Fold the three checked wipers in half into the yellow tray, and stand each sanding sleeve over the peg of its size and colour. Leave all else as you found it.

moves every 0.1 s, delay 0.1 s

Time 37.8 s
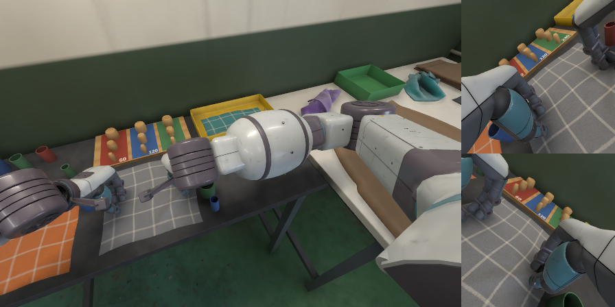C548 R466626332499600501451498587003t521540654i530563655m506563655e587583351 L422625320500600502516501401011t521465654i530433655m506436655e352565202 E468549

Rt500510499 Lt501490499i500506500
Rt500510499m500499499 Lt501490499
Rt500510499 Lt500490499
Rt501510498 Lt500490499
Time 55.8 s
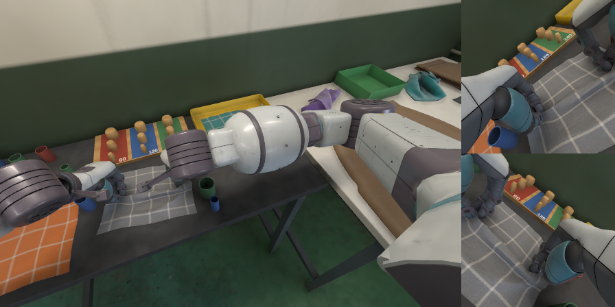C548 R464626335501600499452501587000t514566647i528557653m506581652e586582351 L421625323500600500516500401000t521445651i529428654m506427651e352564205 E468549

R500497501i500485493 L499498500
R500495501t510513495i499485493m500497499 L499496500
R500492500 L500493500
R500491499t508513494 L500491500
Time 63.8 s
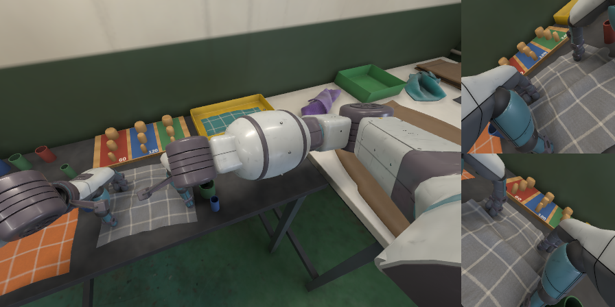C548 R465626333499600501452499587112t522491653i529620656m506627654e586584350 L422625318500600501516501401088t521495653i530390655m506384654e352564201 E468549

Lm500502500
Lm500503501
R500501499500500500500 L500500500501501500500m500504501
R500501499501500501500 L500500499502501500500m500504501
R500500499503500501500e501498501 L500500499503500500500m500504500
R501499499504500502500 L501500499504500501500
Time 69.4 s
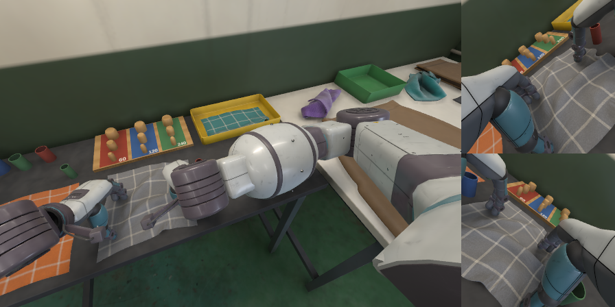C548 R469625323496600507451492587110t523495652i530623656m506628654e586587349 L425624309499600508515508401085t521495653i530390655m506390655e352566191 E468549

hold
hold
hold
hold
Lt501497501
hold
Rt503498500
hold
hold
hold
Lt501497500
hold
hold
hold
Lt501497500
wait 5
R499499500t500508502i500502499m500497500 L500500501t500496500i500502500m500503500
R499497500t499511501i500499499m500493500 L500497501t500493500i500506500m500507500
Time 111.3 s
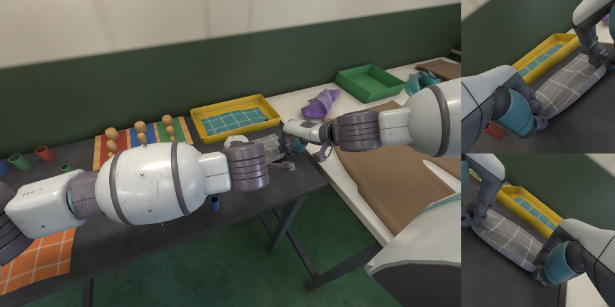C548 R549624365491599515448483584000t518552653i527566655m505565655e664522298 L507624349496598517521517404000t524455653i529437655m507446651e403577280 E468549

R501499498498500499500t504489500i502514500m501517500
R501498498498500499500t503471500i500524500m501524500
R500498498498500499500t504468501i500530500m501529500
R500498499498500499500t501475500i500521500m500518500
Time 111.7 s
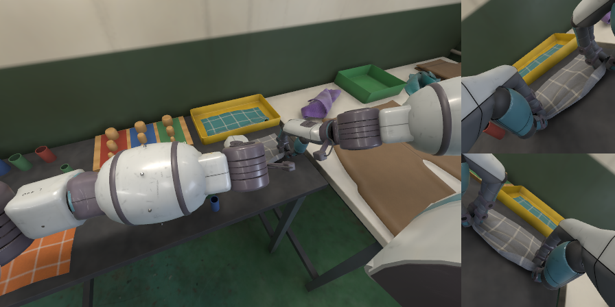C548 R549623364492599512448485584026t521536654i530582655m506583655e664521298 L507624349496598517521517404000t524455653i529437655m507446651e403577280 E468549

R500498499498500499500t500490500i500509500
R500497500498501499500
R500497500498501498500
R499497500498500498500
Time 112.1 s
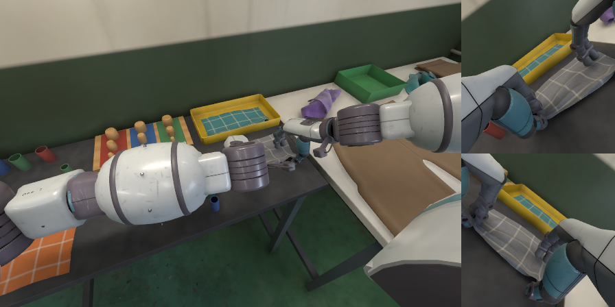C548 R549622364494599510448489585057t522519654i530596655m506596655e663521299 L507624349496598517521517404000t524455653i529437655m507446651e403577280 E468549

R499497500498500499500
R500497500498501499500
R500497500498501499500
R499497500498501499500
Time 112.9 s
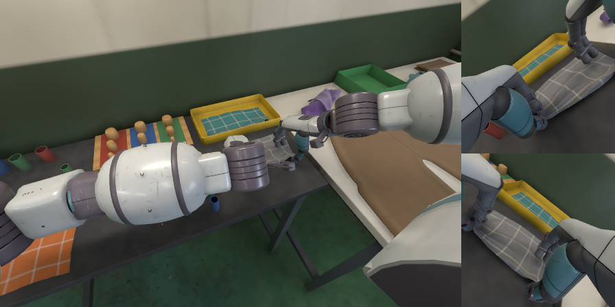C548 R549619363497600504449496586057t522519654i530596655m506596655e663521300 L507624349496598517521517404000t524455653i529437655m507446651e403577280 E468549

R500496500498501498500
R499496500498500499500
R499497500498500499500
R499498500
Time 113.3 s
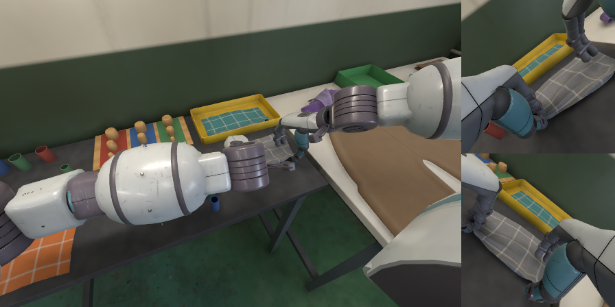C548 R549618363500600501450499586057t522519654i530596655m506596655e662521301 L507624349496598517521517404000t524455653i529437655m507446651e403577280 E468549

hold
hold
hold
R500501500498500499500
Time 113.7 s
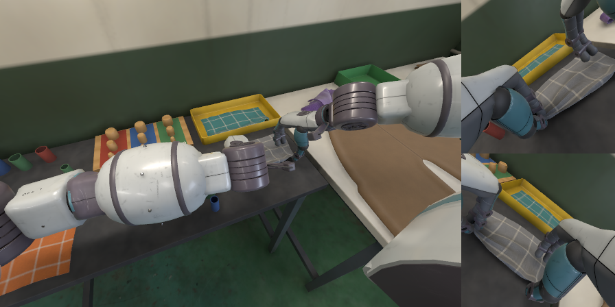C548 R548617363500600500450500587057t522519654i530596655m506596655e662522301 L507624349496598517521517404000t524455653i529437655m507446651e403577280 E468549

R499503500497500498500
R499505501495500497500
R498507501494500497500
R498508502494500497500
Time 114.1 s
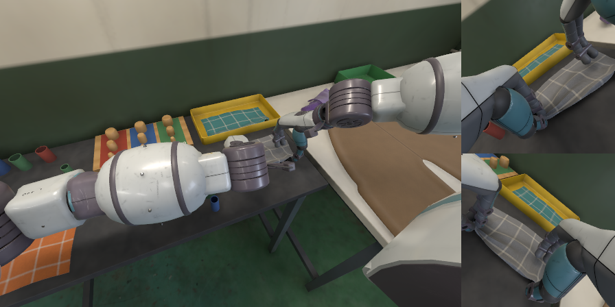C548 R548619363504600493450508586057t522519654i530596655m506596655e661524304 L507624349496598517521517404000t524455653i529437655m507446651e403577280 E468549

R499508501494500497500
R500508500496500497500
R500508500
R500507500
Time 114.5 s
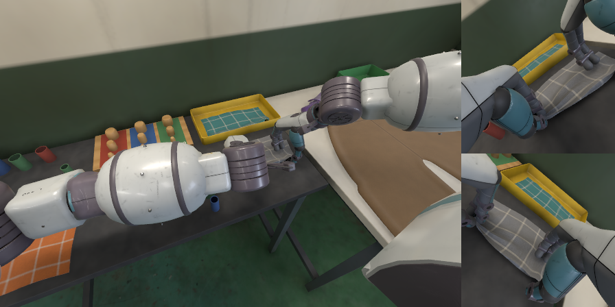C548 R548623363507599488451514586057t522519654i530596655m506596655e659528307 L507624349496598517521517404000t524455653i529437655m507446651e403577280 E468549

R500504500
R500502500
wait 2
R501501499
R501501498
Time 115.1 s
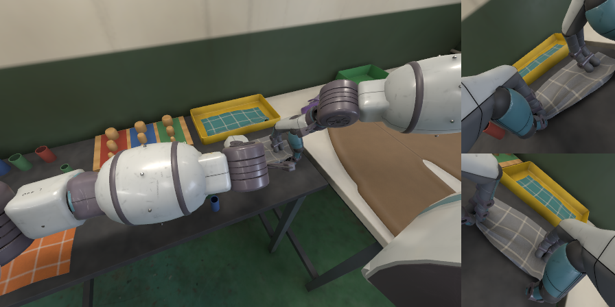C548 R548624363507599488451514586056t522519654i530596655m506596655e659528307 L507624349496598517521517404000t524455653i529437655m507446651e403577280 E468549

R502501497
R503501496
R503501495
R503501495
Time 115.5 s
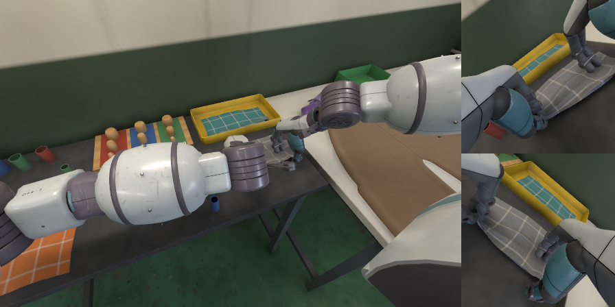C548 R549624362507599488451514586057t522519654i530597655m506596655e660527306 L507624349496598517521517404000t524455653i529437655m507446651e403577280 E468549

R503500496m500500499
R503500496
R503501496i500499500
R502501496
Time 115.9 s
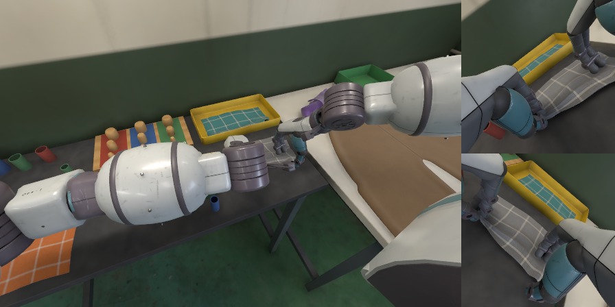C548 R550624360507599488451514586057t522519654i530597655m506596654e660525305 L507624349496598517521517404000t524455653i529437655m507446651e403577280 E468549

R501500497i500498500m500500501
R501500498
hold
hold
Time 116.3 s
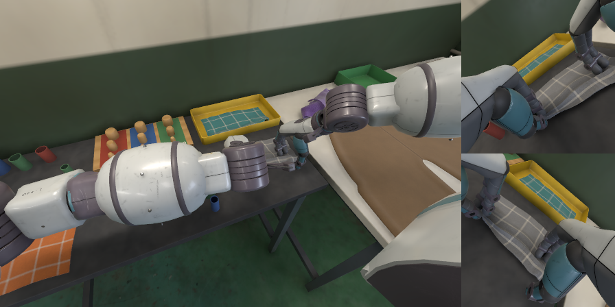C548 R551624359507599488450514586056t522519654i530596655m506597655e661524304 L507624349496598517521517404000t524455653i529437655m507446651e403577280 E468549

hold
hold
Ri501499499
Ri501500499
hold
Ri500501500m500499499
Ri499501501
hold
Rm500501500
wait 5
R501501499
R502501498
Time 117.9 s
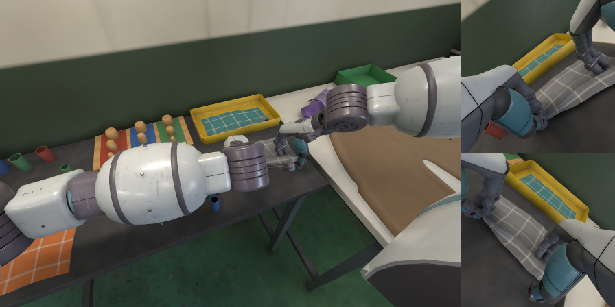C548 R551624359507599488450514586056t522519654i530596655m506596654e661524304 L507624349496598517521517404000t524455653i529437655m507446651e403577280 E468549

R502501497
R503501496
R503501496
R503501496
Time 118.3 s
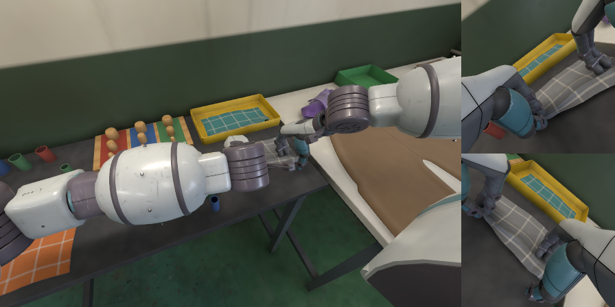C548 R552624358507599488451514586057t522519654i530597655m506596654e661523303 L507624349496598517521517404000t524455653i529437655m507446651e403577280 E468549

R503501495
R504501495
R503501495i501498499
R503501495
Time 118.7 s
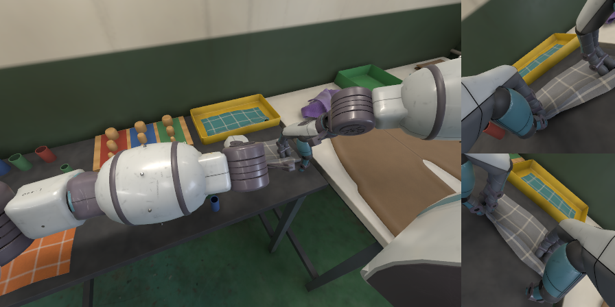C548 R553624356507599488450514586057t522519654i530597655m506596654e662521301 L507624349496598517521517404000t524455653i529437655m507446651e403577280 E468549

R503501496
R503500497i500499500
R502500497
R502500498
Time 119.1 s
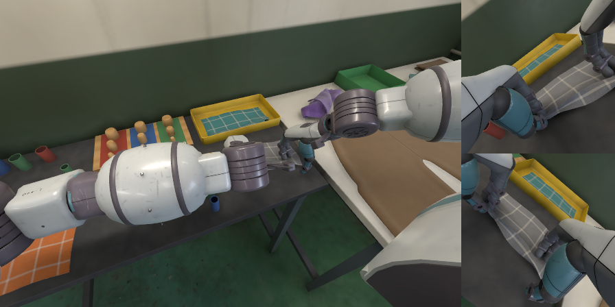C548 R554624354507599488450514586056t522519654i531595654m506596654e662520300 L507624349496598517521517404000t524455653i529437655m507446651e403577280 E468549

Ri499501501
hold
hold
hold
R499501501502500502500t500504500i500496500m500497501
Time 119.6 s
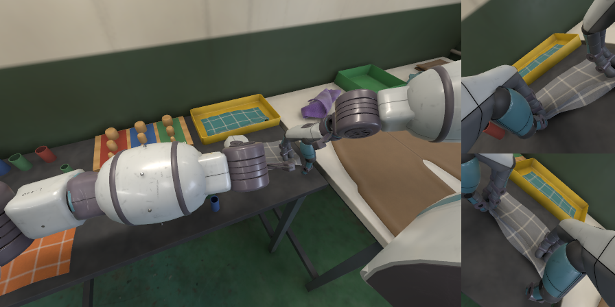C548 R555624354507599488450514586056t522519654i530596655m506596654e662519300 L507624349496598517521517404000t524455653i529437655m507446651e403577280 E468549

R499502501504500503500t500506500i500494500m500496501
R500502501505500503500i500494500m500496501
R499502501505500503500t500505500i500494500m500495500
R499502501505500503500t499505500i500494500m500494500
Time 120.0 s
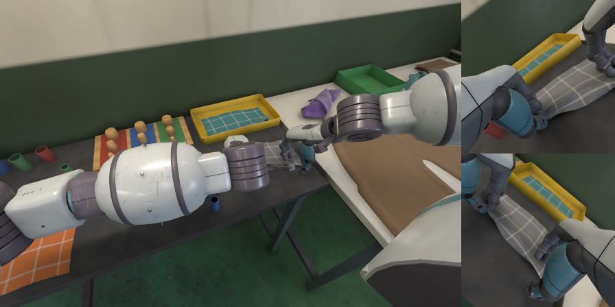C548 R554625355504600494450507586046t522524654i530590655m506592655e663518299 L507624349496598517521517404000t524455653i529437655m507446651e403577280 E468549

R499502501505500503500t499505500i500494500m500494500
R500502501505500503500t500505500i500493500m500495500
R500502502505500503500t500506500i500493500m500494500
R499501502t500506500i500493500m500494500
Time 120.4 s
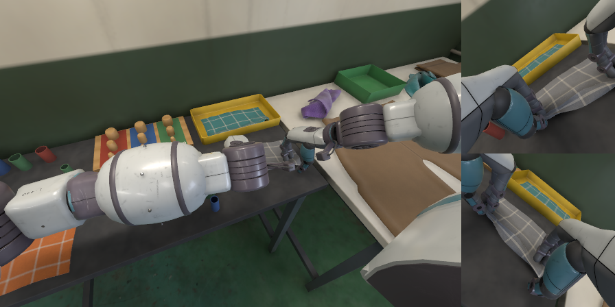C548 R554625355499600501450499586034t521530654i530582655m506586655e664518297 L507624349496598517521517404000t524455653i529437655m507446651e403577280 E468549

R499501502t500507499i500493499m500494499
R498502503t500507499i500493499m500494499
R498502504t500507499i500494500m500495500
R498501504m500496500
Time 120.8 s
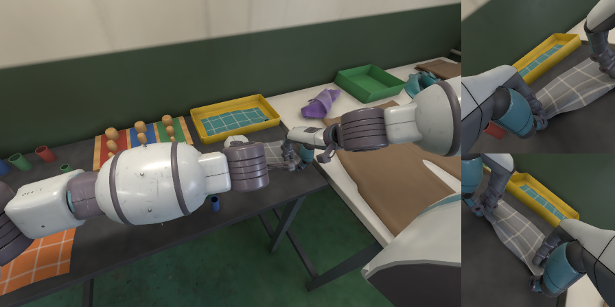C548 R553625356498600502450497586021t521534654i529574654m506578654e664518298 L507624349496598517521517404000t524455653i529437655m507446651e403577280 E468549

R499501503t500506499i500495500m500496500
R499501503t500505500i500494500m500495500
R499501503t500505500i500494500
R498501503t500504500i500494500m500495500
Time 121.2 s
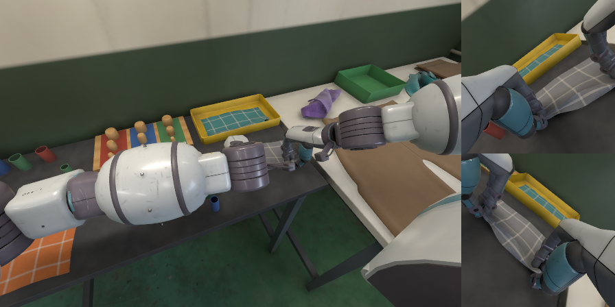C548 R552625357498600503450497586010t521540653i529568655m506573654e663519298 L507624349496598517521517404000t524455653i529437655m507446651e403577280 E468549

R498501503t500506500i500493499m500495500
R499501504t500507500m500495500
R499501503t500502499m500495500
Rt500501499m500495500
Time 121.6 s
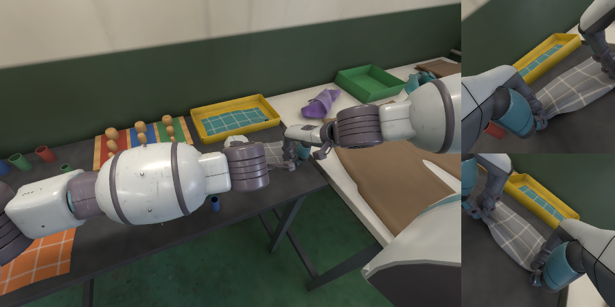C548 R552625359498600503450497586001t521543654i530563655m506567655e663520299 L507624349496598517521517404000t524455653i529437655m507446651e403577280 E468549

R500501501m500495500
Rt500503500m500499500
Rt501514496i500492497m500497498
Rt503525492i499484494m501494496
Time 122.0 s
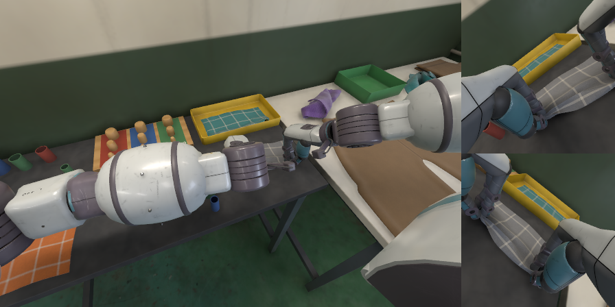C548 R551625359498600503450497586000t521542654i530561655m506564655e663520299 L507624349496598517521517404000t524455653i529437655m507446651e403577280 E468549

Rt504533487i499479490m501490495
hold
hold
hold
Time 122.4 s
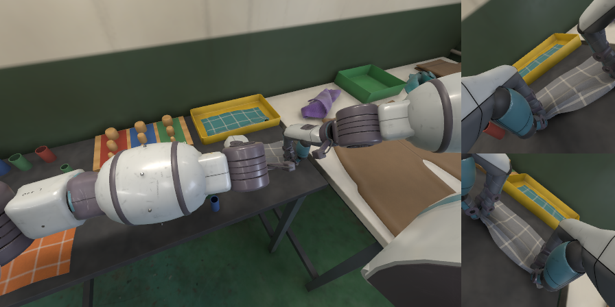C548 R551625359498600503450497586000t521546653i529562655m506562654e663520299 L507624349496598517521517404000t524455653i529437655m507446651e403577280 E468549

hold
hold
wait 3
R499499500 L500499500
R499496501501500500500 L500496500
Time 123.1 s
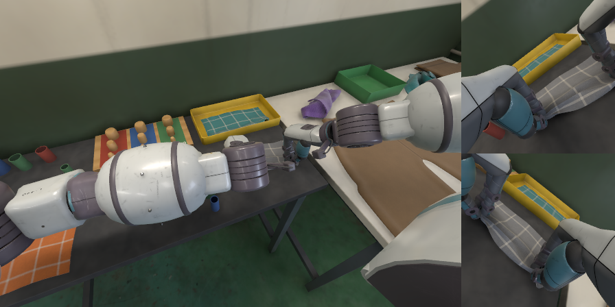C548 R551625359498600503450497586000t521546653i529562655m506561653e663520299 L507624349496598517521517404000t524455653i529437655m507446651e403577280 E468549

R499494502 L499494501
R500492502 L499493501
R500491502501500501500 L500492501
R499490502e502499494 L500491501499500500500e499492503
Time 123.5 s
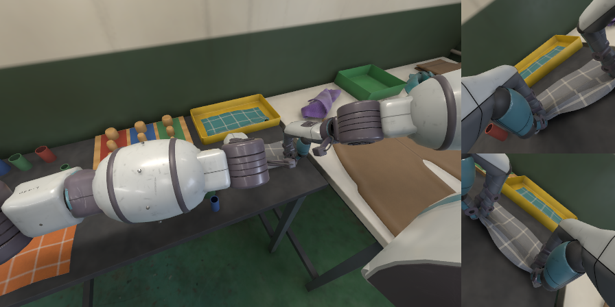C548 R551622360498600504450495586000t521546653i529562655m506560653e663519298 L507620350497598517521517404000t524455653i529437655m507446651e403576280 E468549

R499490502 L500491501
R500490502501499500500 L499491501
R500490502 L499491501
R499490502 L499491501
